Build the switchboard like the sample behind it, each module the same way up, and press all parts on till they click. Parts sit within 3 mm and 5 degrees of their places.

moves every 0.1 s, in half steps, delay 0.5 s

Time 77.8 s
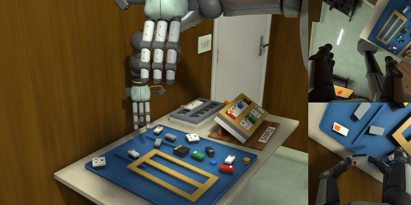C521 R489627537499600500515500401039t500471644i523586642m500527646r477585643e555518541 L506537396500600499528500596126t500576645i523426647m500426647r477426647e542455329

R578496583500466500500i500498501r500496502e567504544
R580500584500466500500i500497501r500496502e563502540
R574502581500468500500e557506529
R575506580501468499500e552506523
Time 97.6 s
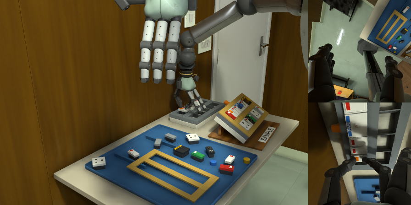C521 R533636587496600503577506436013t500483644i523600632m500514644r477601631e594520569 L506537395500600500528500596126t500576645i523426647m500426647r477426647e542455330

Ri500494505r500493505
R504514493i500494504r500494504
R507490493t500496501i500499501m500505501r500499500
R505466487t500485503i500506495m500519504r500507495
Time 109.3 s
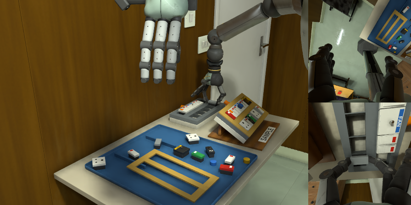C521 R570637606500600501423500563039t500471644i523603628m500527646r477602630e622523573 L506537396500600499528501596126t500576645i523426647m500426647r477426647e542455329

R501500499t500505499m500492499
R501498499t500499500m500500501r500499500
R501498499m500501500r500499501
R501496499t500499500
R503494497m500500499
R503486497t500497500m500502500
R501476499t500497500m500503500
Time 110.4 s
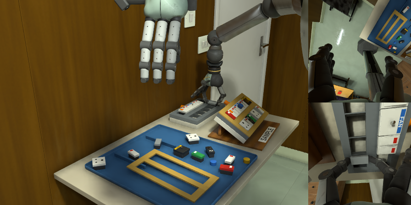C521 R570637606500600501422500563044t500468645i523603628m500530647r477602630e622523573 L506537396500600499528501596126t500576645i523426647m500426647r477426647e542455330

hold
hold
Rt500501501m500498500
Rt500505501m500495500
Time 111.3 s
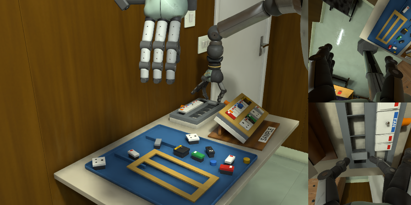C521 R570633606500600501422500563047t500467645i523603629m500531647r477602629e624521573 L506537396500600499528501596126t500576645i523426647m500426647r477426647e542455329

Rt500502500i500501500m500498500r500501500
Rt500501500i500501499m500499500r500501499
Rt500503499i500500499m500496499r500500499
Rt500502501i500501499m500500501r500501499
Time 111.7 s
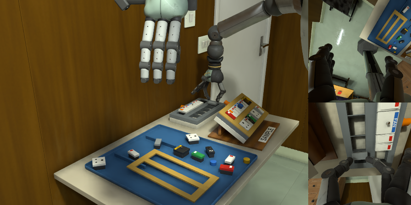C521 R570633606500600500422500562025t500478645i523602629m500520647r477602629e624521573 L506537396500600499528501596126t500576645i523426647m500426647r477426647e542455329

R502500496t500501500m500498500
R503508497t500504499i500501499m500494498r500501499
R501518499t500499500i500503497m500501500r500503497
R501524499t500500501i500504497m500503501r500504497
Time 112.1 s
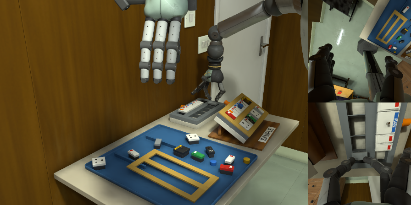C521 R570633606499600500422500562019t500480644i523601630m500516646r477601631e624521573 L506537396500600499528501596126t500576645i523426647m500426647r477426647e542455329

R500526497i500504496r500504496
R500528497t500499500i500503497r500503497
R500530497499500499500t500502500i500499501m500500502r500499500
Rt500505499i500494505m500495500r500494505
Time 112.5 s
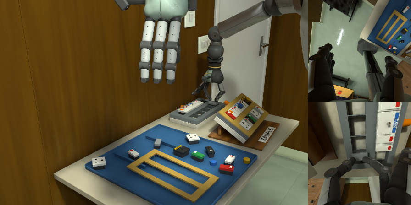C521 R570635606500600500422500562012t500483644i523599632m500512645r477599632e623522573 L506537396500600499528501596126t500576645i523426647m500426647r477426647e542455329

Rt500507498m500493499
Ri500494505r500494505
Ri500494505r500494505
R496520501i500493505r500493505
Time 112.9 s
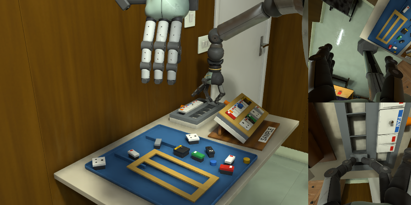C521 R571636606499600500422499563011t500482644i523602629m500511643r477602629e621523573 L506537395500600500528500596126t500576645i523426647m500426647r477426647e541455330

R494494503t500503501i500493505m500500501r500493504
R494472503m500501501r500493504
R501470501t500495504i500512490m500512505r500513490
Rt500494503r500512491
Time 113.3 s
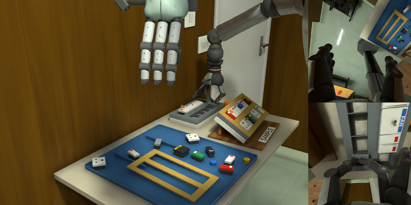C521 R571637605501600499422502563001t500486641i523596635m500504641r477596635e621523573 L506538395500600500528500596126t500576645i523426647m500426647r477426647e541455330

R506490495r500511491
Rr500505496
hold
Rr500502499
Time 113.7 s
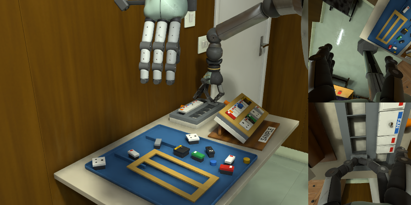C521 R570634606501600499422501563000t500488642i523589640m500505642r477588640e623522573 L505538396500600499527501596126t500576645i523426647m500426647r477426647e542455330

hold
hold
R503496497
hold
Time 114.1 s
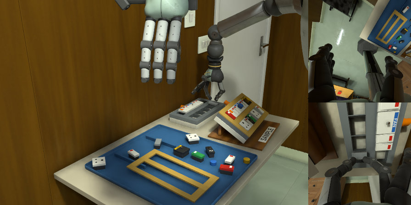C521 R571632606500600500422500563015t500483645i523602629m500516647r477602630e624521573 L506537395500600500527500596126t500576645i523426647m500426647r477426647e542455329

hold
hold
hold
hold
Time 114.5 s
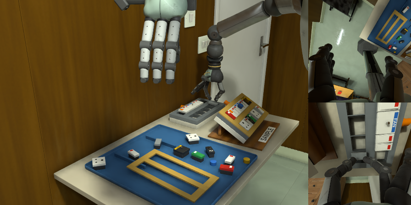C521 R570633606500600499422501563016t500482645i523602629m500516647r477603629e624521573 L506537396500600499528501596126t500576645i523426647m500426647r477426647e542455329

R500502497
R500506497
R501512499
R501518499
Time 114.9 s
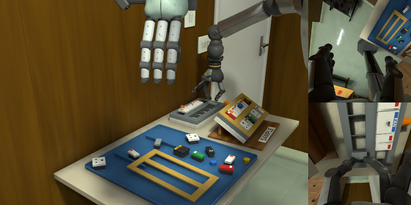C521 R570632606500600499422500563016t500482645i523602629m500516647r477603629e624521573 L506537396500600499528501596126t500576645i523426647m500426647r477426647e542455329

R500524497
R503530497
R503532497m500502501
R503526497
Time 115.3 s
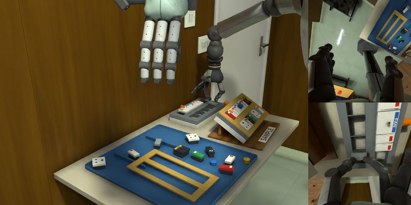C521 R570634606500600499422501563016t500482645i523602629m500516647r477603629e623522573 L506537396500600499528501596126t500576645i523426647m500426647r477426647e542455329

R501528499500500500500 L500498506
Rt500499502m500500502
R501526499
hold
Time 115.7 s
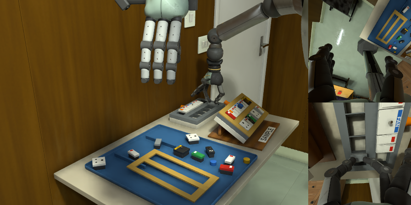C521 R570636606500600500422500563016t500482644i523602629m500516646r477603629e621523573 L506537395500600500528500596126t500576645i523426647m500426647r477426647e542455330

R501522499t500495502m500505502
R503498497t500490502m500510502
R502472496500496500500t500484502m500516502
R492462488501478501500t500482501m500520501
R482466473501458501500t500487499m500512499
R477478461500444500500t500493499m500506499
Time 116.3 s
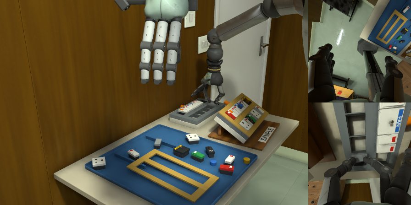C521 R570637606500600500422500563016t500482644i523602629m500516646r477603629e621524573 L506537395500600500528500596126t500576645i523426647m500426647r477426647e541455330

R472484458500434500500m500501499
R469490458500430500500
R467492459500430500500
R469494461499432501500
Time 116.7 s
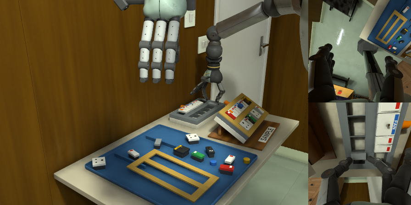C521 R568632605500600500415500553047t500468646i523602629m500533648r477603629e624521573 L506537397500600499527501596126t500576645i523426647m500426647r477426647e542455329

R469494458499430501500e477492499
R472494458500432500500
R470492457501432501500
R470496457500430500500
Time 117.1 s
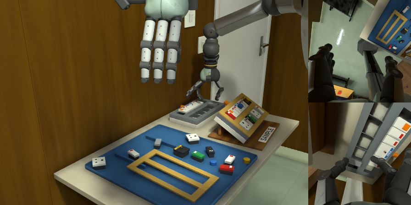C521 R562629596500600500400500506054t500463645i523602629m500535647r477603629e622521573 L506537396500600499527500596126t500576645i523426647m500426647r477426647e542455330

R469496458500430500500
R470496460500432500500
R470496460500432500500
R469498458500430500500
